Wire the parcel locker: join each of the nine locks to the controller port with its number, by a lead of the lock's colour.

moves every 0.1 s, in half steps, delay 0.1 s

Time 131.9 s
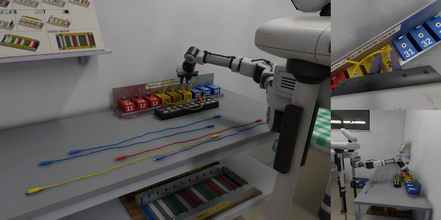C521 R529600619488577563598500520024e612567533

R495524518
R495520515
R498512510
hold
hold
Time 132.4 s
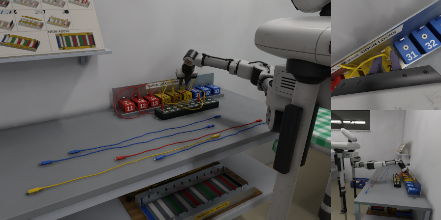C521 R529604623488577563598500520024e609570534

R500500500501500501476
hold
hold
hold
hold
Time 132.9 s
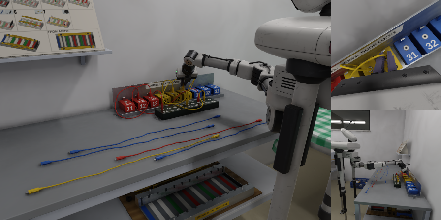C521 R529604623487576564598500520007e610570534

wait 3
R500508500
R500514500
R500522500
R501528501
R500534503
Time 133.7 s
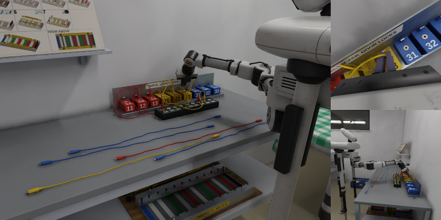C521 R529604623487575565598500520006e610571534

R500538503
R500532503
hold
R500524503
R501516501e493492501
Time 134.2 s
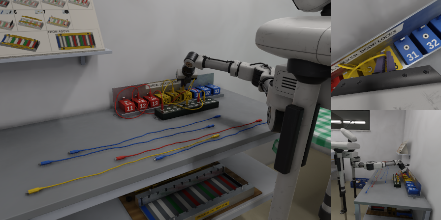C521 R529605623487575565598500520006e611572534

R501508501e493492501
R501502501
R500500500
hold
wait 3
R501500501500500500518
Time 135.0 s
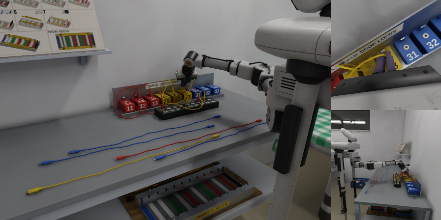C521 R529605623487576563598500520006e610570534

hold
hold
hold
hold
hold
R500494494
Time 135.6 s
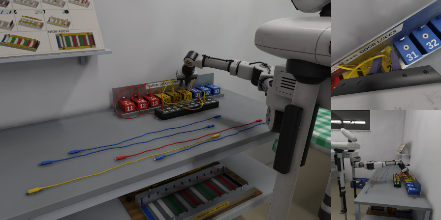C521 R529605623487576563598500520024e610570534

R502482484
R505466476497496494500
R505454470493490487500
R504448469492482480500
R504450469489478474500e487456493
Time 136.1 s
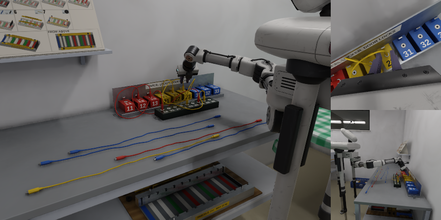C521 R530597617489579560596493526024e611565533

R506456469488476473500e485456493
R509464466487474471500
R514476462487474471500
R515482458487474471500
R517490454487476471500
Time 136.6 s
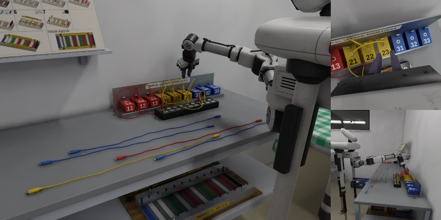C521 R532589608498587550584475548024e609556531

R519494454487476471500
R522500451487476471500e506478492
R522502448487476471500e509478492
R522504448487476471500e509480492
R522506448487474471500
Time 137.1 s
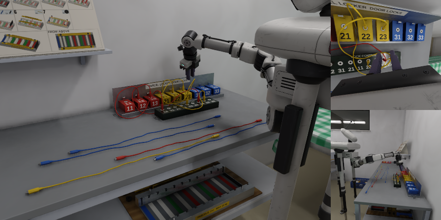C521 R538588596510591541564462567024e610551529

R524506447487474471500
R524504447487476471500
R524504447487476471500
R524504450487476471500e506484492
R524504450487476471500e506482492
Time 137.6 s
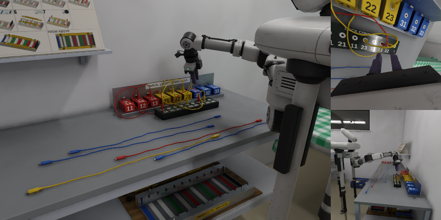C521 R544590582525590535536458583024e613548528

R521506450485476473500e504484493
R521508450485474473500e503488494
R521510452487474471500e504488493
R522510454487476471500
R521512455487476471500
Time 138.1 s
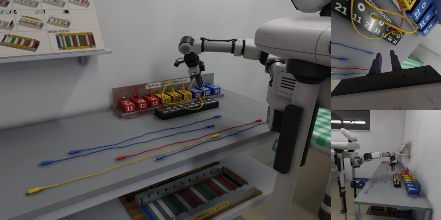C521 R550591570539586532507463593024e613545526

R521516455487476471500
R519518457488474473500
R519520459488474473500
R516524462487474471500e493494498
R515532466487476471500e487498501
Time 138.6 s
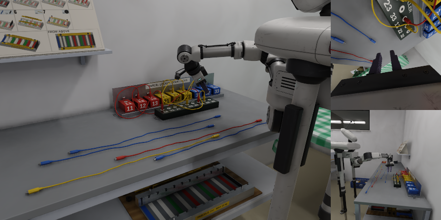C521 R555596560553578533478475594024e613544526

R512538469487476471500e483500502
R511546473487476471500e480506505
R510550476487474471500e476508506
R510556479488476473500e476514509
R508558482489480477500e477518511
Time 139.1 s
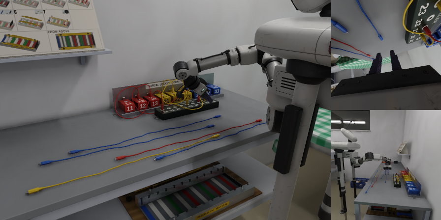C521 R558608553563567538454493589024e608545527

R506554486493486484500
R502544493e484514507
R501530499499498499500e490502501
R500514500e493496498
hold
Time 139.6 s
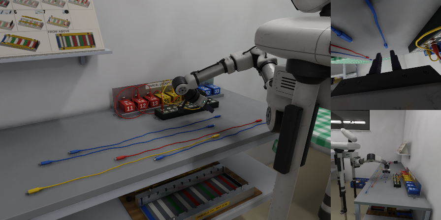C521 R558618551566564540448500585024e604548529

hold
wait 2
R511506506
R522512515
R538520525500502500500
R543524528
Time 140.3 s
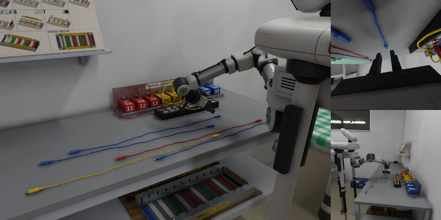C521 R561619553566564540448500586024e608548529

R539526524500502500500
R528524518
R517524512
R511524506e504504502
R504516502
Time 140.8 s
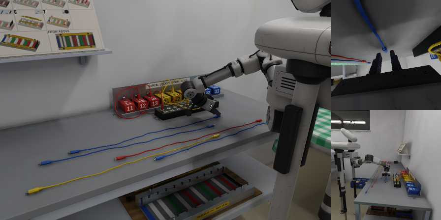C521 R569625558566564539449500586024e612551529

hold
hold
R500500500500500500476
hold
hold
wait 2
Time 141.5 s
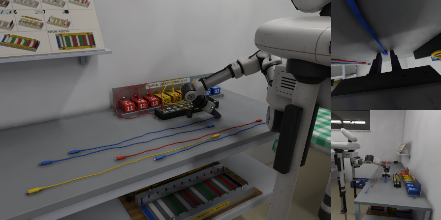C521 R569627558566564539449500586012e612551529

hold
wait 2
R500486500501504504500
R500468500503506509500
R501446501504512516500
R501432504507514521500
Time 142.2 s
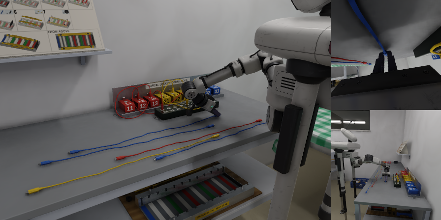C521 R569623558565566538452497588011e615548527

R504424513506520527500
R504424521508522528500e543464473
R504426527506522530500e540468473
R504430530509522530500
R505436534508522531500
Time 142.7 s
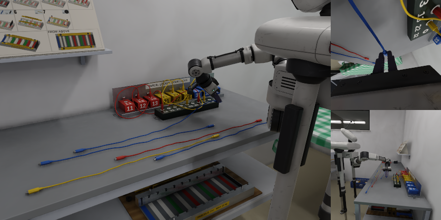C521 R570604562553579532470482594011e626541521

R505442540509522530500
R505452545508522531500
R505460548509522530500
R507468554509522530500e517504495
R504474557509522530500e516506496
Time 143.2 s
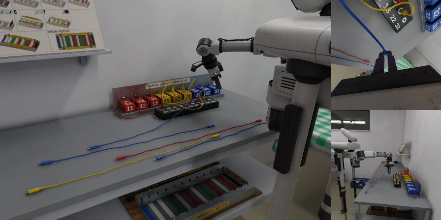C521 R571591573536589529495471596011e632541518

R506478561508522531500e514514500
R506482564508522531500e514520503
R505486567508522531500e511522506
R505490567509522530500e510522507
R507492568509522530500e507522507
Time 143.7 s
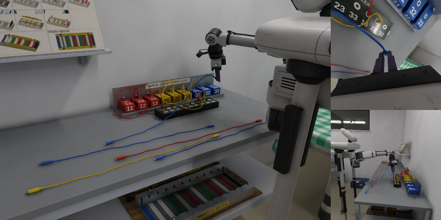C521 R572586589517594529522467592011e635545520

R507492571509522530500
R507494574511524531500
R507496574511524531500
R507496574509522530500
R507494574509522530500
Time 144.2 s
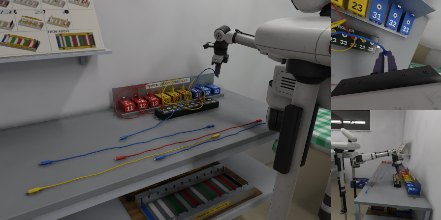C521 R574585607498594535549470582011e635552523

R507496574509522530500e490522512
R507496574511522531500e490522512
R507494574509522533500e486522514
R508494575508522531500
R508496575509522530500
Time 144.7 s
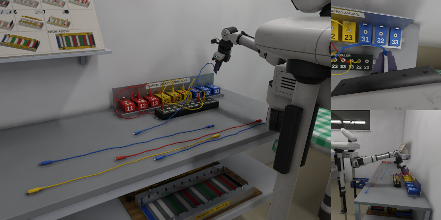C521 R575583626480588543570482569011e631558526

R508500575509522530500
R507510577509522530500
R505526572509522527500
R501554557508516520500
R496574537505508511500
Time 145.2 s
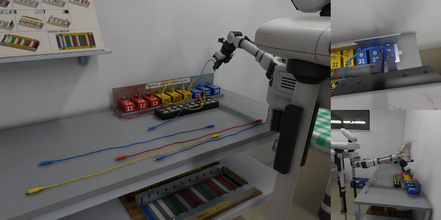C521 R577587644468578554584497554011e623567531

R495580521e501538504
R494570511
R498552504
R500540500
R500522500
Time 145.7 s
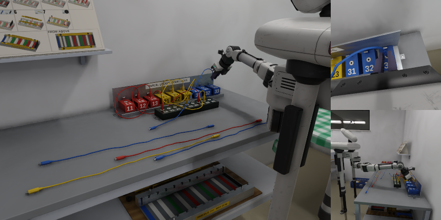C521 R576603649467576555585499552011e624575531

R499508499
hold
hold
hold
R499508501
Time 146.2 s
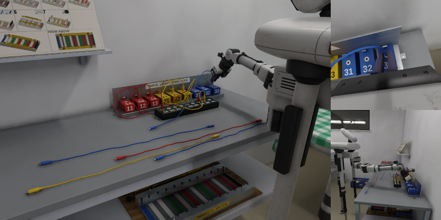C521 R576605648467577555585499552011e624575531

R497516500499502501500
R497522500
R499520499
R500520500
R500522500
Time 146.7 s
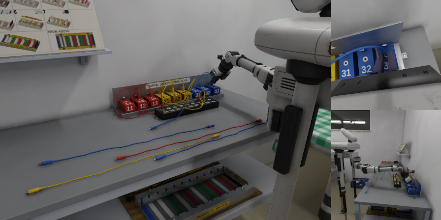C521 R575609648467576555586500551011e625578531

R500526500
R500528500
R500526500
hold
R500514500
R500508500
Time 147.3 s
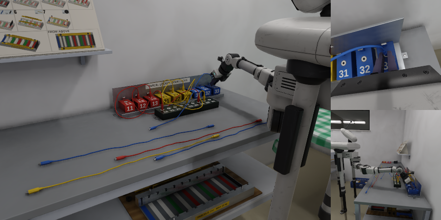C521 R575611648466575556586500551011e626579531

R500502500
R500496500
hold
hold
hold
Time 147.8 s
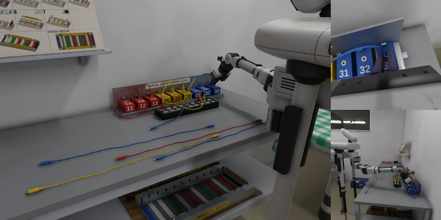C521 R575611648467577555586500551011e625579532

hold
hold
R500496500501500499513
hold
hold
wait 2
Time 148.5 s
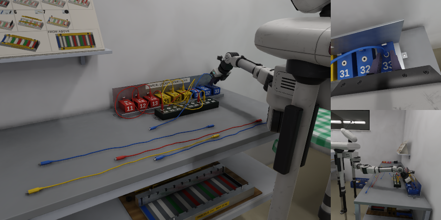C521 R575610648468577555586499551024e625578532

hold
R503494494
R507484487
R513464479496502501500e524474491
R516444474490506504500
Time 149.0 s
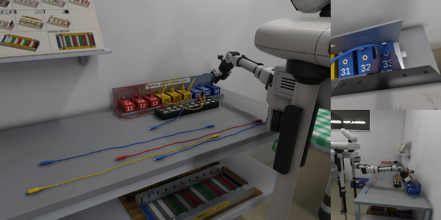C521 R577607646468577555586500551024e628576530

R515424466484512504500
R509416461476518504500
R497424450470522504500
R479444437469524505500
R458470424469524505500e497460491
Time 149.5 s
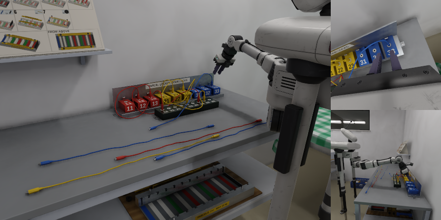C521 R577589635472586543593512536024e627564529

R441490415467524506500
R433502409467524506500
R427506406467524506500
R427506406467524503500e492488500
R424506406467524503500e486486500
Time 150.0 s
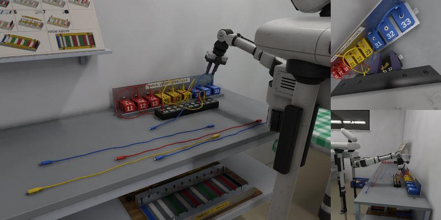C521 R561588612476594524597522510024e627559528

R426506405469524505500e486488502
R426506405467522506500e486496502
R426504405467522506500
R424504406467524506500
R424504406467524506500
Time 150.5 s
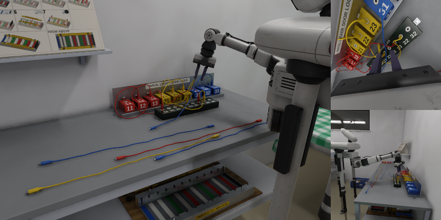C521 R543589588475597503595525484024e623558529

R427504406467524506500e481504507
R427504406469524505500e483502505
R426504408469524505500e483506505
R424504406467524506500e480512508
R426508408467524506500e479516509
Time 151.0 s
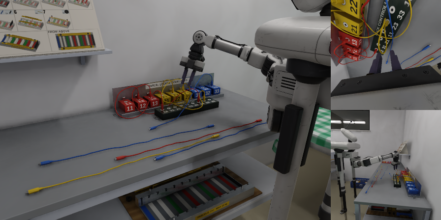C521 R524590565469593483588522457024e618560531

R427512409469524505500e479518509
R430518412469524505500e483522508
R431526413467522506500e486528508
R434538416467524506500
R438550424469524505500
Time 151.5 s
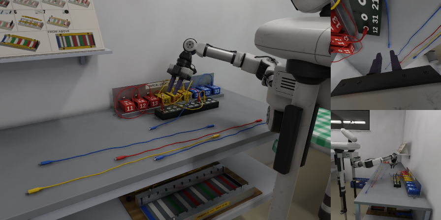C521 R507596542460585466576510436024e614566533

R444564429472522505500
R456574445477518505500e496552507
R474578464484512504500e506548503
R488568484e504538502
R497554494e506530500
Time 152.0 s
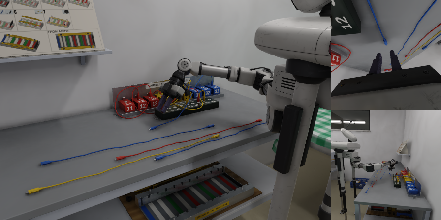C521 R498614530452577457566500425024e613578534

R499532499
R501514501500500500500
hold
hold
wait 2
R492506494
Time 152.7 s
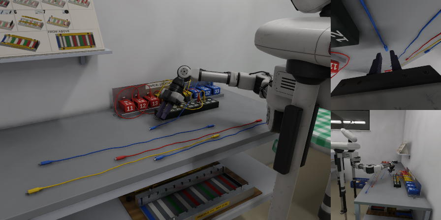C521 R497618530452577457567500425024e614580534

R482514484
R472522474
R467526471500498500500
R471528475
R479526481
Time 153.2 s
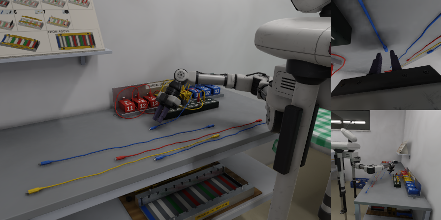C521 R492622525452577457567500426024e608583535

R489524488
R493522493e497502500
Re500500500
hold
hold
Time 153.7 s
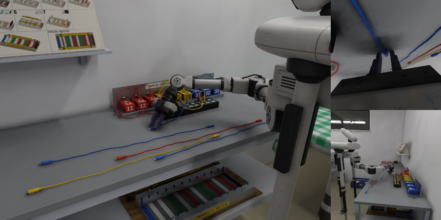C521 R489627523452577457567500426024e607584535

R500498500500500500476
hold
hold
hold
hold
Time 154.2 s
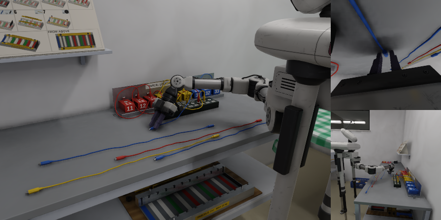C521 R489627523452577457567500426012e607584535

hold
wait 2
R500486500504498499500
R499468501510494499500
R499444501517490498500
R501430504521486496500
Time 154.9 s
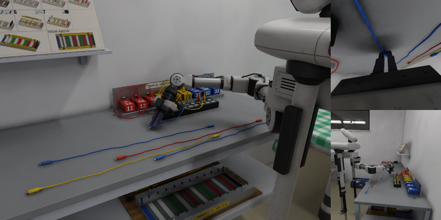C521 R489623523454579459569503428011e606579535

R501420516526482495500e477430497
R501422530528480495500e475428494
R500428544531480495500e475430491
R502436551533480497500
R501438557534478495500
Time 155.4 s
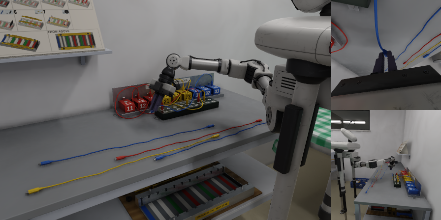C521 R490604530463589473580516442011e600563533

R501442559533478494500
R501444559533480494500
R503446561533480497500
R506448561533480497500e486456486
R510452560533480494500e489462486
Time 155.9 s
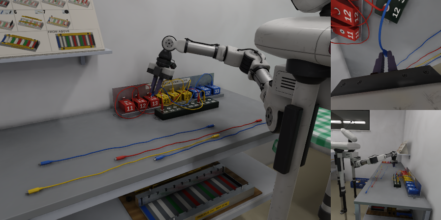C521 R490590544469595493590526464011e595552530

R514456558534478495500e492482494
R520460556534478495500e501496499
R526466556533480497500
R531470553533480494500e521496499
R538474549533480494500e528506504
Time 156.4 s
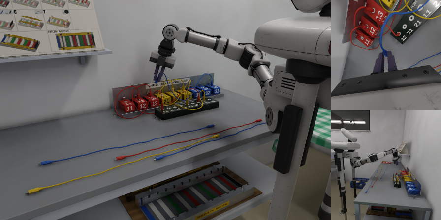C521 R495580559472595515595529489011e596549529

R543480548533480494500e538506502
R550486546533480497500e554498498
R554490545533478497500e564494494
R561494541531478495500
R566500540533480494500
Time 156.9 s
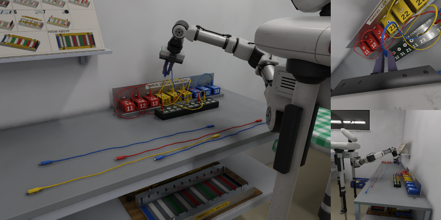C521 R507575571472589536596525515011e609550529

R570504538533480494500
R574506537533480497500e590514484
R576508536531480495500e591516480
R576512536531480495500e590522475
R574522534531478495500e588534474
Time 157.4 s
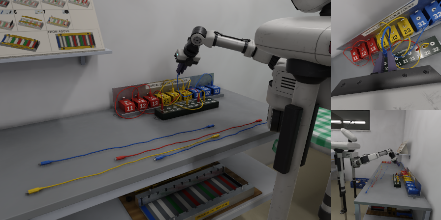C521 R525576580467577555592513537011e631554525

R573538533531480495500e593544470
R562562524527484496500e580554474
R546586514520488498500e563562479
R527600505e537560490
R513600499e521554496
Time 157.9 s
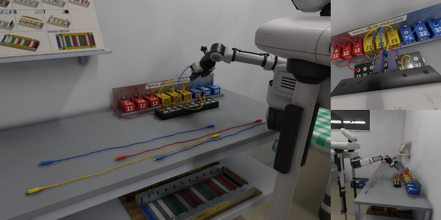C521 R540591586460564565586500552011e649567519

R503586494e511544500
R502570496
R500552497
R501540499
R500522500
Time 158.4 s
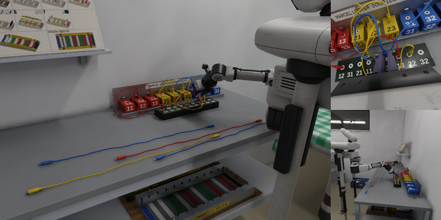C521 R541609586460564565586500552011e650576519

R500508500
hold
hold
hold
R499510501501498499500
R499518501
